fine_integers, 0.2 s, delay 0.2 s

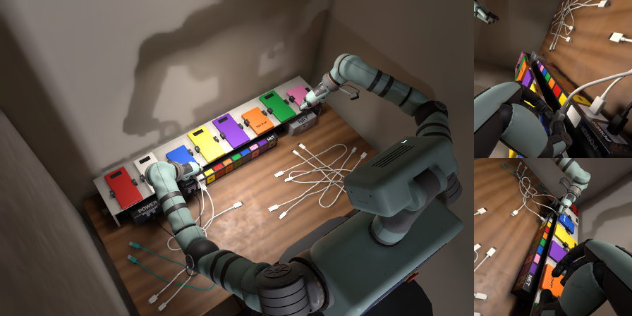R 497 -267 1043, 9 -2 -100, 26 97 1, 11, tips 14 22 90, 14 56 91, 5 37 63. L 579 166 896, 29 -14 -95, 8 99 -12, 0, tips 20 -32 89, 15 -49 92, 5 -38 53. Base. Camera -61 446 2074, 44 -32 -84, -56 -83 2
49681,-26744,104339,3933,30282,-85,1124,1424,2235,9047,1439,5582,9138,539,3656,6254,57870,16576,89578,820,28333,-1907,0,1966,-3155,8882,1514,-4914,9194,546,-3755,5296,0,0,0

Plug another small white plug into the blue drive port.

49828,-26706,104272,3936,30299,-98,1139,1433,2227,9048,1426,5586,9140,536,3683,6301,58425,16688,89683,1428,28354,-1982,56,1733,-4913,7685,2046,-2782,7572,549,-3757,5287,0,3,2
